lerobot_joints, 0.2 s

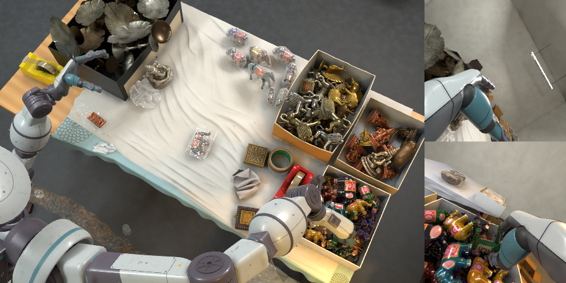R joints -4 119 2 79 -111 66 -65, 662 -886 100, 1 -21 -98, -11 -97 21, 22, tips 20 36 153, 30 81 155, 6 76 153. L joints 51 18 -3 138 29 -54 92, 696 106 312, 47 -88 4, -88 -48 -6, 119, tips 21 13 152, 30 -130 154, 6 -130 154. Torso joints 290. Camera 199 -725 1680, 31 23 -92, 52 -86 -4
{"right_j1.pos": -3.7, "right_j2.pos": 119.3, "right_j3.pos": 2.2, "right_j4.pos": 79.1, "right_j5.pos": -110.9, "right_j6.pos": 65.8, "right_j7.pos": -65.3, "right_grip.pos": 18, "right_thumb_x.pos": 20.4, "right_thumb_y.pos": 36.1, "right_thumb_z.pos": 152.7, "right_index_x.pos": 29.7, "right_index_y.pos": 81.5, "right_index_z.pos": 154.6, "right_middle_x.pos": 6.1, "right_middle_y.pos": 75.5, "right_middle_z.pos": 153.4, "left_j1.pos": 51.3, "left_j2.pos": 17.6, "left_j3.pos": -3.3, "left_j4.pos": 137.5, "left_j5.pos": 29.4, "left_j6.pos": -54.1, "left_j7.pos": 92.0, "left_grip.pos": 100, "left_thumb_x.pos": 21.3, "left_thumb_y.pos": 13.5, "left_thumb_z.pos": 151.9, "left_index_x.pos": 29.9, "left_index_y.pos": -129.6, "left_index_z.pos": 153.6, "left_middle_x.pos": 5.8, "left_middle_y.pos": -130.1, "left_middle_z.pos": 154.5, "t1.pos": 290.0}

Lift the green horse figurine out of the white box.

{"right_j1.pos": -1.7, "right_j2.pos": 118.7, "right_j3.pos": 1.0, "right_j4.pos": 80.4, "right_j5.pos": -111.6, "right_j6.pos": 66.3, "right_j7.pos": -65.1, "right_grip.pos": 6, "right_thumb_x.pos": 24.0, "right_thumb_y.pos": 46.3, "right_thumb_z.pos": 150.7, "right_index_x.pos": 29.8, "right_index_y.pos": 72.4, "right_index_z.pos": 152.6, "right_middle_x.pos": 6.1, "right_middle_y.pos": 74.7, "right_middle_z.pos": 153.5, "left_j1.pos": 51.3, "left_j2.pos": 17.6, "left_j3.pos": -3.2, "left_j4.pos": 137.5, "left_j5.pos": 29.4, "left_j6.pos": -54.1, "left_j7.pos": 92.0, "left_grip.pos": 100, "left_thumb_x.pos": 21.3, "left_thumb_y.pos": 13.5, "left_thumb_z.pos": 151.9, "left_index_x.pos": 29.9, "left_index_y.pos": -129.5, "left_index_z.pos": 153.6, "left_middle_x.pos": 5.8, "left_middle_y.pos": -130.0, "left_middle_z.pos": 154.5, "t1.pos": 290.1}
